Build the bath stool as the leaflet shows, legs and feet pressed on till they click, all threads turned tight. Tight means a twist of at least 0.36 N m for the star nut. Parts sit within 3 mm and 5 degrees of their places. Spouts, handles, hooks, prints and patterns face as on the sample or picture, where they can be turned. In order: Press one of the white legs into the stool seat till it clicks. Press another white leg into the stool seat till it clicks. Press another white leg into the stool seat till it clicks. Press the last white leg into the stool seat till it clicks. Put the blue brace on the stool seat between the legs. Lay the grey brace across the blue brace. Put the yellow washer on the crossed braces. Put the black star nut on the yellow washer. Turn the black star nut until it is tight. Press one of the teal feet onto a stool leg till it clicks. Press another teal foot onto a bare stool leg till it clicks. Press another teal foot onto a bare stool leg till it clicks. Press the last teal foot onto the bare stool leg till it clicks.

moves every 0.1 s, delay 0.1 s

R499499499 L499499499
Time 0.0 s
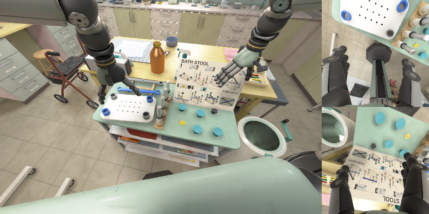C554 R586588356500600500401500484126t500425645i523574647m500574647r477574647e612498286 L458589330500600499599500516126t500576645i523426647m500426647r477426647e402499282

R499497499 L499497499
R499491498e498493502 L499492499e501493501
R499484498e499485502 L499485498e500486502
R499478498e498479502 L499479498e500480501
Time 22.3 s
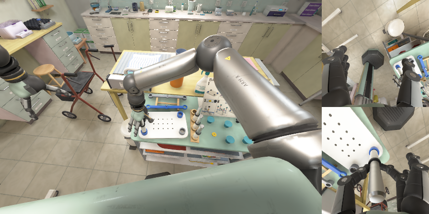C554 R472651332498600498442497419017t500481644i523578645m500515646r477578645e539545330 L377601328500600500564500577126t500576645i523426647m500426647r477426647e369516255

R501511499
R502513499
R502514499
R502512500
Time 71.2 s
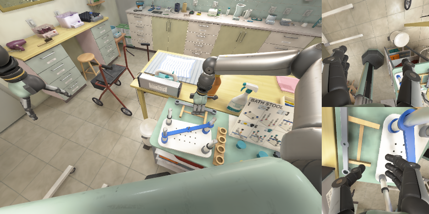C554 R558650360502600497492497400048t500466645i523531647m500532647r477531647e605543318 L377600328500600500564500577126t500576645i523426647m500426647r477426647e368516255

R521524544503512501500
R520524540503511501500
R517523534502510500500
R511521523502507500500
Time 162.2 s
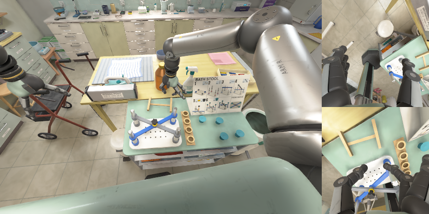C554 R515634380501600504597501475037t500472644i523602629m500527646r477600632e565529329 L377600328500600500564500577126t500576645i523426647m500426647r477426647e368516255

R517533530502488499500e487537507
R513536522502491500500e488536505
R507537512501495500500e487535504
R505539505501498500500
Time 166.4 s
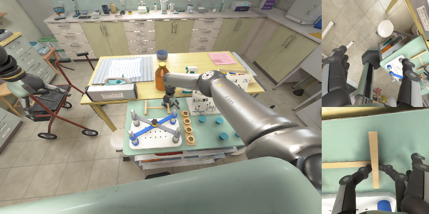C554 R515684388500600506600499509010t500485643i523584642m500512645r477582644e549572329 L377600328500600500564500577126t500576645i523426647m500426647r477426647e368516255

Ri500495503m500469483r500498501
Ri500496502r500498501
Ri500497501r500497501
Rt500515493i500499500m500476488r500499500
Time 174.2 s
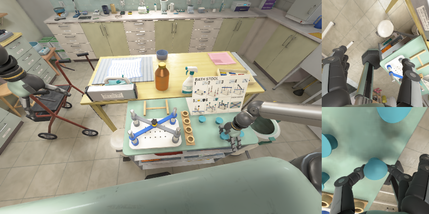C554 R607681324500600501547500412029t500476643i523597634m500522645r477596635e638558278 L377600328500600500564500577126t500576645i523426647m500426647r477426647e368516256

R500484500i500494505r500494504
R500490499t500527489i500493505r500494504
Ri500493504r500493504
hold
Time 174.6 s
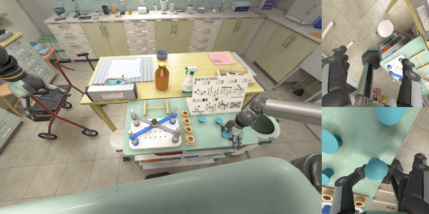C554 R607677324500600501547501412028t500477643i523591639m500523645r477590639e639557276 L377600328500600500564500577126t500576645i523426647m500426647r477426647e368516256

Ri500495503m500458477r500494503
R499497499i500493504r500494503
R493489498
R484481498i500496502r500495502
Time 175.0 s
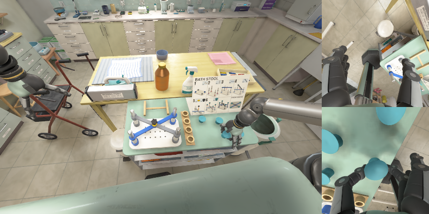C554 R607676324500600501547500412028t500477643i523584643m500523645r477582643e639557276 L377600328500600500564500577126t500576645i523426647m500426647r477426647e368516256

R474476497499500500500
R465473497499500499500i500498501r500497501
R459472497
R456470497499500499500
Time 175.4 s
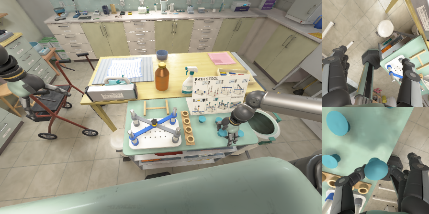C554 R595665323501600500547500412028t500477643i523580644m500523645r477578645e639556277 L377600328500600500564500577126t500576645i523426647m500426647r477426647e368516256

R454468496
R455469496498500500500
R455469496
R454469496e475483539 Le501500502
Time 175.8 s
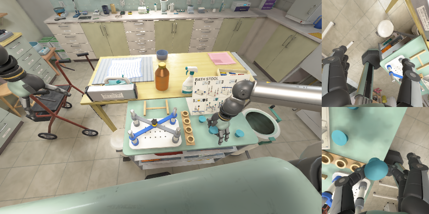C554 R575652322502600499547498412028t500477643i523580645m500523645r477578645e634554288 L377600328500600500564500577126t500576645i523426647m500426647r477426647e368516256

R455470496499500499500e469476541
R455470496e464471540
R455472496498500500500e461466536
R455474496498500500500e458466533
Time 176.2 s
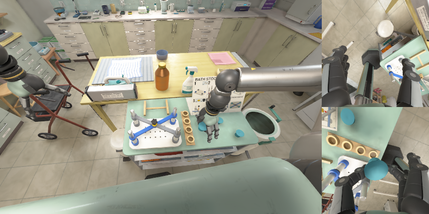C554 R553637320503600497547496412028t500477643i523580645m500523645r477578645e617540308 L377600328500600500564500577126t500576645i523426647m500426647r477426647e368516255

R456477496e455468528
R455479496499500500500e452471525
R456484496499500500500e454478521
R456488496499500500500
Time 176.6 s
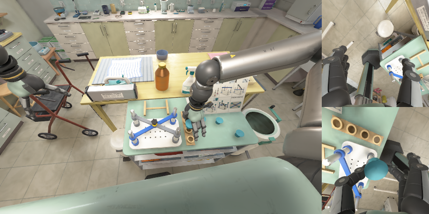C554 R533629319504600496547495412028t500477643i523580645m500523645r477578645e597527319 L377600328500600500564500577126t500576645i523426647m500426647r477426647e368516255

R457491496499500500500
R456494496499500500500
R456496496499500500500
R456498496499500500500
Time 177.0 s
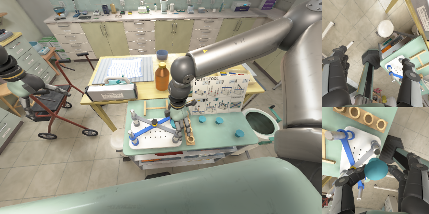C554 R516626318505600495547493412028t500477643i523580645m500523645r477578645e583525325 L377600328500600500564500577126t500576645i523426647m500426647r477426647e368516255

R457500497499500500500e455501508
R456501496e453501505
R456502496499500500500e453503503
R457503496
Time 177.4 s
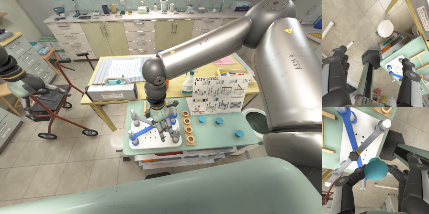C554 R495627316506600493547491412028t500477643i523580645m500523645r477578645e558526328 L377600328500600500564500577126t500576645i523426647m500426647r477426647e369516255

R456503496500500500500
R457503496500500500500
R456503496499500500500
R458503497
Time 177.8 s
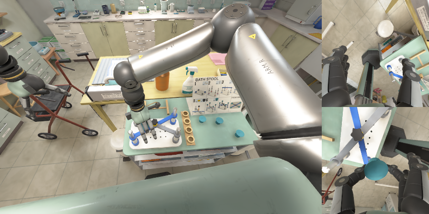C554 R477628315507599492547490412028t500477643i523580645m500523645r477578645e543528327 L377600328500600500564500577126t500576645i523426647m500426647r477426647e369516255

R462504497500500500500
R469504497500500500500
R478503497
R487502498
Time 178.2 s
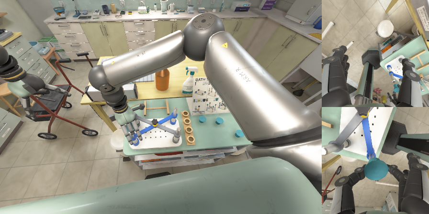C554 R461630314508599491547488412028t500477643i523580645m500523645r477578645e526531323 L377600328500600500564500577126t500576645i523426647m500426647r477426647e369516255

R496501499500500500500
hold
hold
R501499499
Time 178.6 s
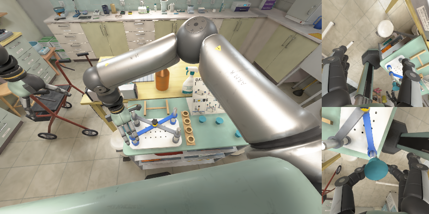C554 R459631314508599491547488412028t500477643i523580645m500523645r477578645e522532322 L377600328500600500564500577126t500576645i523426647m500426647r477426647e369516255

hold
R502502498
R503505498501500501500
R503507499
R502508499
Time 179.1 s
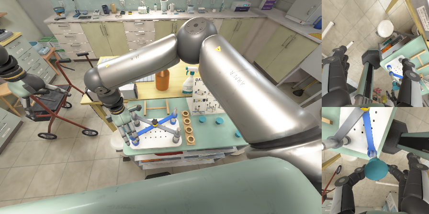C554 R459632314507599491547489412028t500477643i523580645m500523645r477578645e523533322 L377600328500600500564500577126t500576645i523426647m500426647r477426647e369516255

R501508499
R501508499
R501509499
R501509499
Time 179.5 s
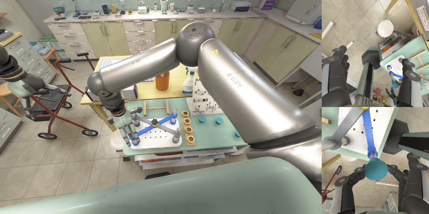C554 R459636314507599492547489412028t500477643i523580645m500523645r477578645e522536323 L377600328500600500564500577126t500576645i523426647m500426647r477426647e369516255

R501508499
R502508499
R501510499
R501512499e494506498
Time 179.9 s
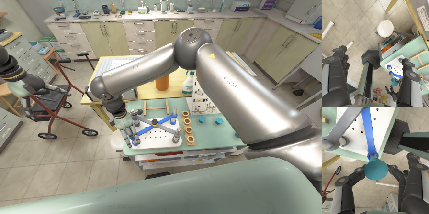C554 R459640314507599492547489412028t500477643i523580645m500523645r477578645e521538323 L377600328500600500564500577126t500576645i523426647m500426647r477426647e369516255

R502515499
R502515498
R502515498
R502510499
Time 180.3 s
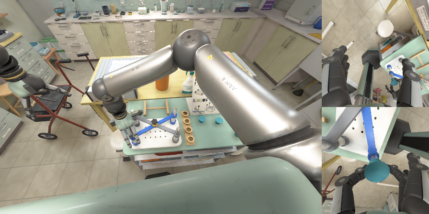C554 R458642315507599492547490412027t500479642i523580645m500523645r477578645e520539323 L377600328500600500564500577126t500576645i523426647m500426647r477426647e368516256

R502502498
R502496498
R502493499
R502492499
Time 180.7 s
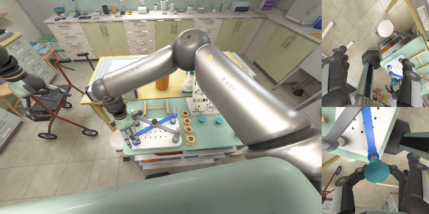C554 R459642314507599492547490412027t500478642i523580645m500523645r477578645e521538323 L377600328500600500564500577126t500576645i523426647m500426647r477426647e369516256

R502492498
hold
Rt500527488i500499500m500459477
hold
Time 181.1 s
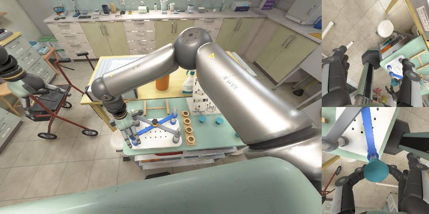C554 R459640313507599492547490412027t500477643i523580645m500522646r477578645e522537322 L377600328500600500564500577126t500576645i523426647m500426647r477426647e369516255

hold
R500495499
R500494499
hold
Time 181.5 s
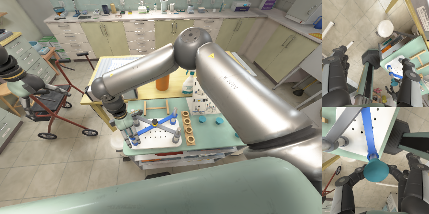C554 R459640313507599492547489412027t500477643i523578645m500522646r477578645e522537322 L377600328500600500564500577126t500576645i523426647m500426647r477426647e369516255

hold
hold
R502491499
R502486499
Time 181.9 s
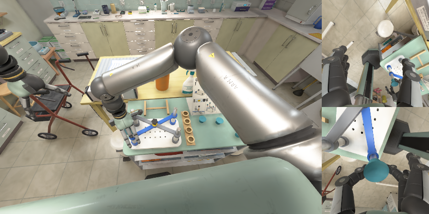C554 R459639313507599492547489412027t500477643i523578645m500522646r477578645e522537322 L377600328500600500564500577126t500576645i523426647m500426647r477426647e369516255

R501484499
R501485498
R501486499
hold
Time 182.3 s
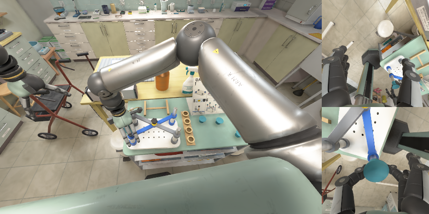C554 R459634313507599492547490412027t500477643i523578645m500522646r477578645e523534322 L377600328500600500564500577126t500576645i523426647m500426647r477426647e369516255

hold
hold
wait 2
R503496498
R504497498
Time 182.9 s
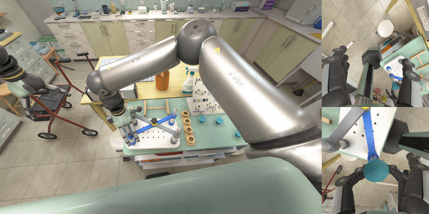C554 R459634313507599492547489412027t500477643i523578645m500522646r477578645e523533322 L377600328500600500564500577126t500576645i523426647m500426647r477426647e369516255

hold
hold
hold
R501499499
R501502499
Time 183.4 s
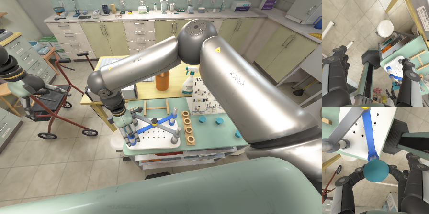C554 R460634313507599492547489412027t500477643i523578645m500522646r477578645e523534322 L377600328500600500564500577126t500576645i523426647m500426647r477426647e369516255

R502505499
R502507499
R502507499
R502506499
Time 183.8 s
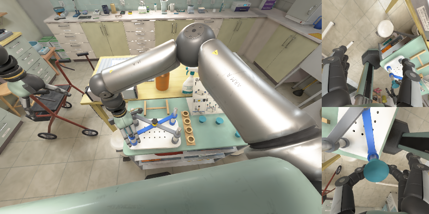C554 R459637313507599492547489412027t500477643i523578645m500522646r477578645e523536323 L377600328500600500564500577126t500576645i523426647m500426647r477426647e369516255

R502504499
R501503499
R501502499
R501501499
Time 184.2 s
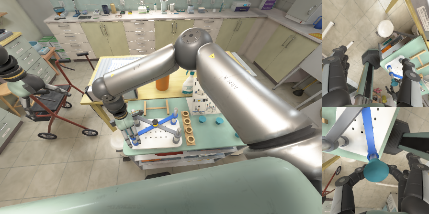C554 R459641313507599492547489412027t500477643i523578645m500522646r477578645e522538323 L377600328500600500564500577126t500576645i523426647m500426647r477426647e369516255

hold
hold
R502499499
hold
R502502499t500521492i500499500m500468485
